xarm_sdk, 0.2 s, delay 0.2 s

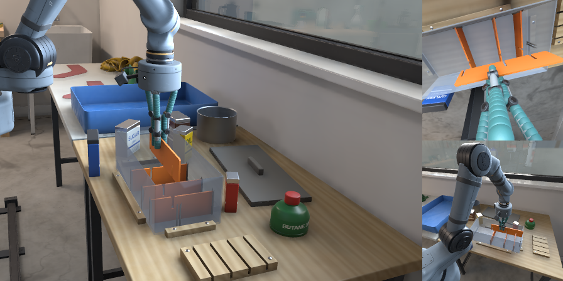R 479 -200 165, 0 0 -100, 50 -86 0, 8. Base. Camera 166 -1205 554, 39 86 -34, 92 -39 5
arm.set_servo_cartesian([479.4, -200.3, 165.4, -179.9, -0.1, 30.2])
arm.set_gripper_position(55)
base.move(0.0, 0.0, 0.0)

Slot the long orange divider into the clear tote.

arm.set_servo_cartesian([479.8, -200.6, 124.1, -180.4, -0.1, 30.3])
arm.set_gripper_position(2)
base.move(0.0, -0.2, 0.0)
